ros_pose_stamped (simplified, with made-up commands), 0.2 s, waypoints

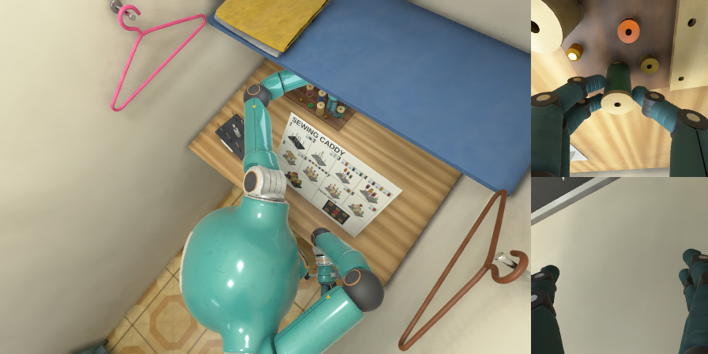R 267 -113 109, 17 -99 -1, 35 7 -93, 126, tips 0 -75 146, 12 74 147, -12 74 147. L 284 647 54, 18 -20 -96, 76 65 1, 26, tips 0 22 145, 12 -22 146, -12 -21 147. Base. Camera 166 38 1073, -15 28 -95, 99 10 -13
right_pose: {position: {x: 0.2665, y: -0.1131, z: 0.1090}, orientation: {x: 0.070, y: 0.708, z: -0.678, w: 0.185}}
right_gripper: {position: 0.1261}
right_thumb: {thumb_x: 0.0000, thumb_y: -0.0749, thumb_z: 0.1456}
right_index: {index_x: 0.0115, index_y: 0.0736, index_z: 0.1467}
right_middle: {middle_x: -0.0115, middle_y: 0.0736, middle_z: 0.1467}
left_pose: {position: {x: 0.2836, y: 0.6473, z: 0.0538}, orientation: {x: 0.415, y: 0.900, z: -0.052, w: 0.123}}
left_gripper: {position: 0.0262}
left_thumb: {thumb_x: 0.0000, thumb_y: 0.0218, thumb_z: 0.1455}
left_index: {index_x: 0.0115, index_y: -0.0223, index_z: 0.1464}
left_middle: {middle_x: -0.0115, middle_y: -0.0207, middle_z: 0.1468}
base: {forward: 0.0000, left: 0.0000, turn_left: 0.000}

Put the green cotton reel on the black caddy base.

right_pose: {position: {x: 0.2666, y: -0.1127, z: 0.1089}, orientation: {x: 0.071, y: 0.709, z: -0.676, w: 0.188}}
left_pose: {position: {x: 0.2837, y: 0.6473, z: 0.0543}, orientation: {x: 0.417, y: 0.899, z: -0.052, w: 0.122}}
left_gripper: {position: 0.0097}
left_thumb: {thumb_x: 0.0000, thumb_y: 0.0196, thumb_z: 0.1454}
left_index: {index_x: 0.0115, index_y: -0.0203, index_z: 0.1463}
left_middle: {middle_x: -0.0115, middle_y: -0.0193, middle_z: 0.1469}
